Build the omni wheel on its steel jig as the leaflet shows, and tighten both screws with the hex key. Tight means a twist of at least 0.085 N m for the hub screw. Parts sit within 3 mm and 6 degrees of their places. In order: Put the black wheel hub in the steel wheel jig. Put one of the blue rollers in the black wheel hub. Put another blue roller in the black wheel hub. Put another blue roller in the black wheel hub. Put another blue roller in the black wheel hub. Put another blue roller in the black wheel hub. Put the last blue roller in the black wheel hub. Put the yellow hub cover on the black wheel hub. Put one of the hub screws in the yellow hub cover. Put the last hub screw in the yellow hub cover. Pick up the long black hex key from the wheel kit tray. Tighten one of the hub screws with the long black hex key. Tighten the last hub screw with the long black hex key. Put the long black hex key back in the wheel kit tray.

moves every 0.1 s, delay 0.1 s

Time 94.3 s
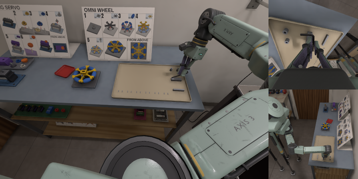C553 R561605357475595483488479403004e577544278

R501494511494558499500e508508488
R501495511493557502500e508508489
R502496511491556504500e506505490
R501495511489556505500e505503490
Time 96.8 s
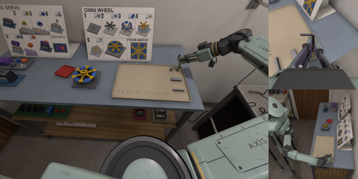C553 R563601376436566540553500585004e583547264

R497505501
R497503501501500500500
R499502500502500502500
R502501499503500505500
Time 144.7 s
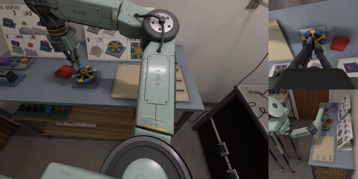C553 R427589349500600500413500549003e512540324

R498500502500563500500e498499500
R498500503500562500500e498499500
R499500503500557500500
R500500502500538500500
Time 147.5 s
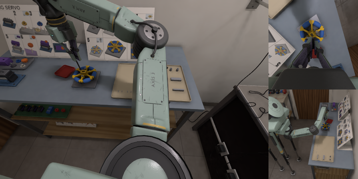C553 R427583357500600500461500408003e508548327

R500499505500442500500
R500500506500442500500e498499500
R501500506500442500500e499496499
R501499505500442500500
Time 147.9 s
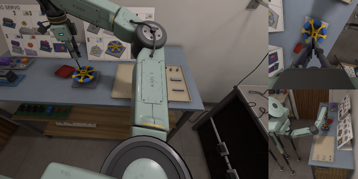C553 R427583360500600500551500414003e507548327

R500500505500442500500
R500501505500443500500e499497499
R500500505500442500500e498496499
R501499505500442500500e497502501
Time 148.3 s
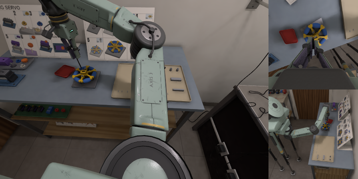C553 R427583362500600500598500479003e506548327

R501501505500441500500e498505502
R500501505500443500500e500495498
R500500505500444500500
R500500505500448500500
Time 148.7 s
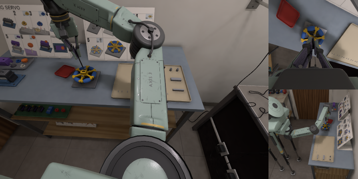C553 R427583364500600500581500559003e505548327

R500501504500456500500
R500500502500473500500
hold
R500500500
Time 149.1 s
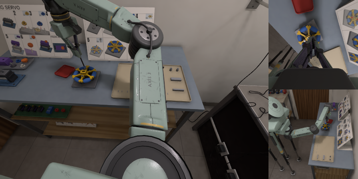C553 R427583365500600500550500586003e504549328

hold
R500501500
R501505500
R501510500500501500500
R501510500
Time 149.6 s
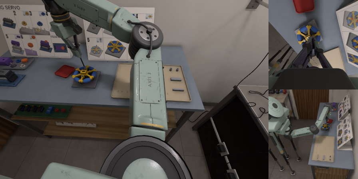C553 R427585365500600500551500586003e505550328

R500507500
R500504500500502500500
R500504500500508500500
R501503501500528500500
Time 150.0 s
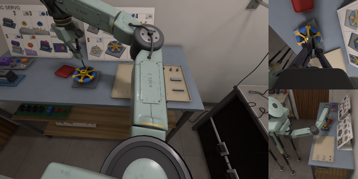C553 R427587365500600500553500585003e506552328

R502501502500548500500
R502500502500560500500
R503500501500561500500
R503500501500562500500
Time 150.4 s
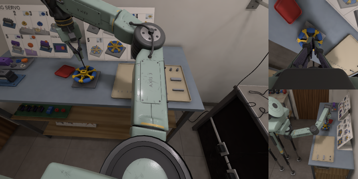C553 R428587365500600500598500522003e507549328

R503500500500561500500
R502500499500560500500
R502500499501562500500
R502500498500561500500
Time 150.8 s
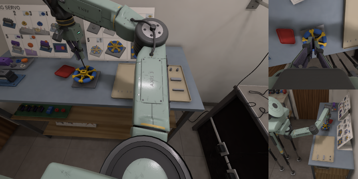C553 R429587365500600500585500447003e508545326

R502501498500561500500
R501500497500560500500
R501500497500560500500
R500500497500562500500e501495498
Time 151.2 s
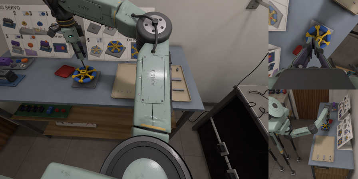C553 R430588364500600500515500401003e510541324

R499500498500562499500
R498500498500561499500e499501500
R498500498500561500500e500502501
R498501498501560500500
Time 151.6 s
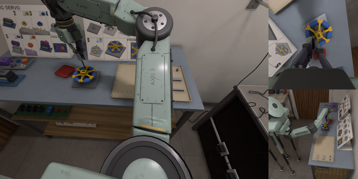C553 R429588363500600500425500434003e509540324

R498501499500562500500e499501500
R498500500500560500500
R497500501500558500500e498502501
R498500500501545500500e499505503
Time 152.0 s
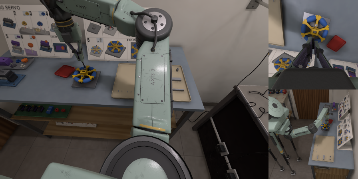C553 R429587363500600499400500505003e508540324

R499500501501530500500
R499500501500522500500
R499500501500520500500
R499500501501520500500
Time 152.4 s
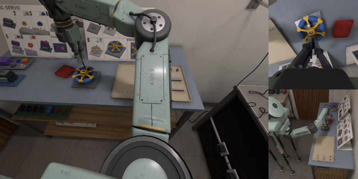C553 R428588363500600499412500547003e508540324

R499500501501523500500
R499500501500536500500e499503501
R499500502500547500500e499505502
R499500502500535500500
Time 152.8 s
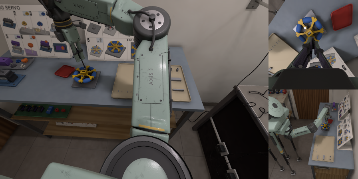C553 R428588363500600500440500580003e507540324

hold
R500500500501502500500
hold
hold
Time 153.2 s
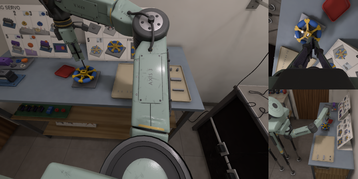C553 R427588364500600500459500591003e507540324

R500497500500495500500
R500493500500487500500
R501494499500469500500
R501498498500451500500
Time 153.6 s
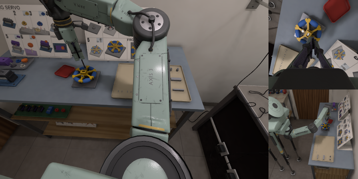C553 R428586363500600500440500580003e507540324

R502501498500441500500
R503500499500440500500
R503500500500440500500
R503500500500439500500
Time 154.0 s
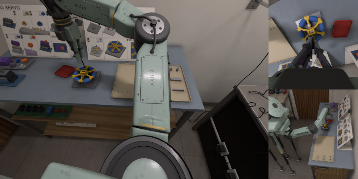C553 R428586363500600500402500518003e508545326

R502500501500439500500
R503500501500439500500
R502500502500439500500
R502501502500439500500
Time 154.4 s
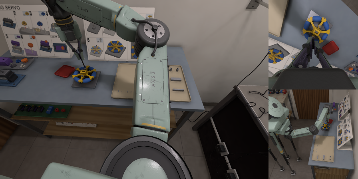C553 R430586363500600500431500428003e509549327

R501501502500439500500e500501500
R501500502500438500500
R500499503500439500500
R499500503500440500500
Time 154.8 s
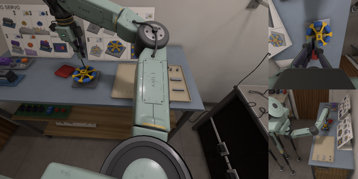C553 R430586364500600500500500400003e508550328

R499501503500439500500e499496499
R498500502500439500500
R498499502500438500500
R497501501500439500500
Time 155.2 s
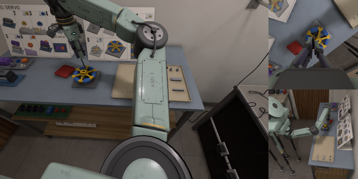C553 R429586365500600500583500444003e507550328

R498501501500439500500e498497499
R497500500500439500500e498493498
R497499499500439500500
R497500499500439500500
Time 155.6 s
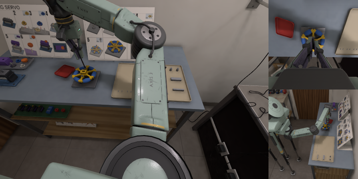C553 R428586365500600500596500528003e506550328

R498500499500439500500
R499500498500444500500
R499500498500463500500
R499500499500485500500
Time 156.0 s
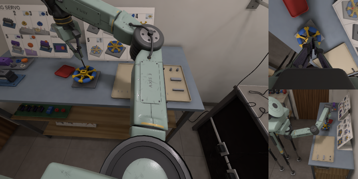C553 R428586365500600500554500584003e505552329

R499500500500497500500
R500500500
hold
R500502500500501500500
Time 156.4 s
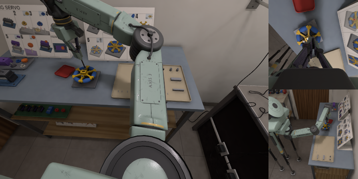C553 R427586365500600500549500587003e505552329

R500504500500503500500
R500504500500505500500
R501503501500509500500
R501502501500527500500
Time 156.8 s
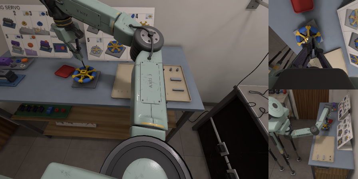C553 R427587365500600500555500583003e506553329

R502501502500548500500
R502501502500559500500
R503501501500560500500
R503500501500560500500
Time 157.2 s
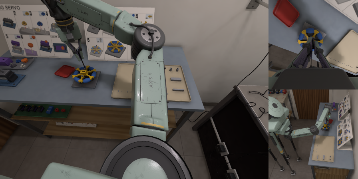C553 R428588365500600500598500522003e507550328

R503500500500561500500
R503501499500562500500
R502500499501562500500
R502500498500561500500
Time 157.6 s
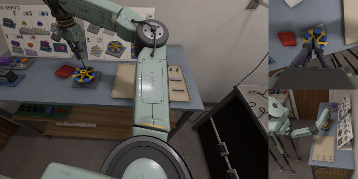C553 R429588365500600500579500439003e509547327

R501500498500561500500
R501500498500561500500
R500500497500561500500
R500500497501561500500
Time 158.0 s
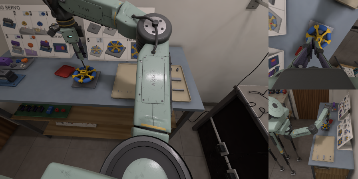C553 R430588364500600500492500400003e510542325

R499501497501560500500e500494498
R499501498500561500500e499499500
R498500499500561500500
R498500499500561500500e499501500
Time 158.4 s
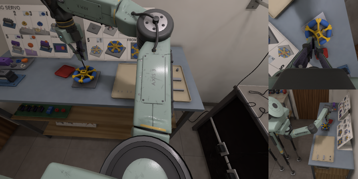C553 R429588363500600500418500443003e509540324

R498500499500561500500
R497500500500561500500e498500500
R497501500501562500500e496502502
R497501501501561500500
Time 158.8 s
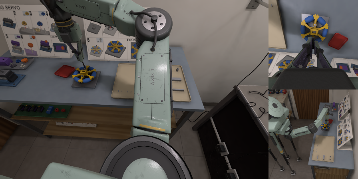C553 R428588363500600500401500516003e508540324

R498501502500561500500e498502501
R498500502500561500500
R498500502501558500500e498497499
R499500501501537500500
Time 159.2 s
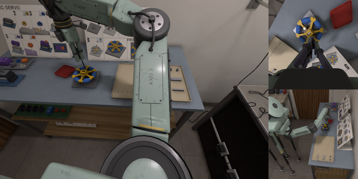C553 R427588363500600500448500585003e507540324

R500500501
R500500501500502500500
hold
hold
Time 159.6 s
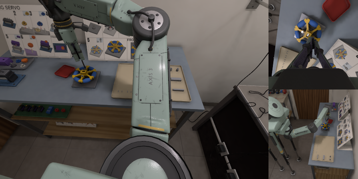C553 R427588364500600500459500591003e507539324

R500497500500495500500
R500493500500487500500
R501493499501469500500
R502497498501451500500
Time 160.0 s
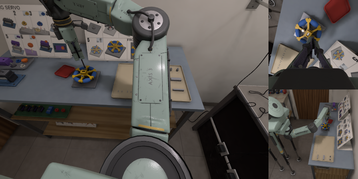C553 R428586363500600500440500580003e507540324

R502501498500442500500
R503501499499439500500
R503500499499439500500
R503500500500439500500
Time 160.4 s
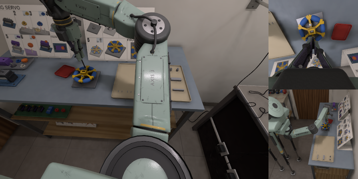C553 R429586363500600500400500508003e508544326

R503501501500439500500
R502500501500439500500
R502500502500440500500
R502500502500439500500
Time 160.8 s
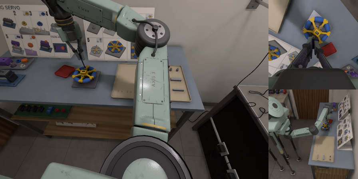C553 R430586363500600500430500428003e509548327

R502501502500439500500
R501500503500439500500e501499499
R500500503500439500500
R499500503500440500500
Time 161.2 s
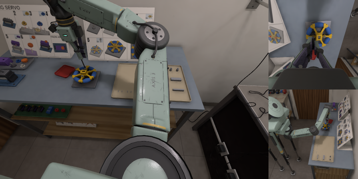C553 R430586365500600500522500402003e509549328

R498500502500439500500
R498500502500439500500e498496499
R498500502500438500500
R498500501501439500500
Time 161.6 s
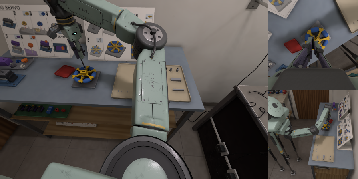C553 R429586366500600500589500454003e507550328

R497501501500439500500
R497500500500439500500e497496499
R497500499500440500500
R498499499500440500500
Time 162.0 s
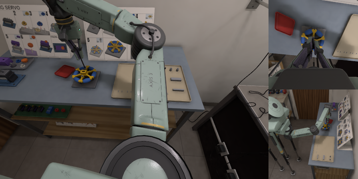C553 R428586365500600500596500528003e506550328

R498500499500439500500
R498501499500443500500
R499500498500464500500
R499500499500485500500
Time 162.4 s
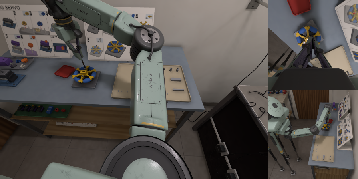C553 R427586365500600500551500586003e506552329

hold
hold
R500502500500502500500
R500503500500503500500
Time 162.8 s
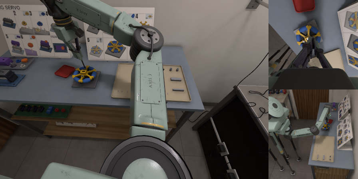C553 R427587365500600500549500587003e505553329

R500504500500505500500
R501503500500509500500
R501502501500528500500
R502501502500548500500
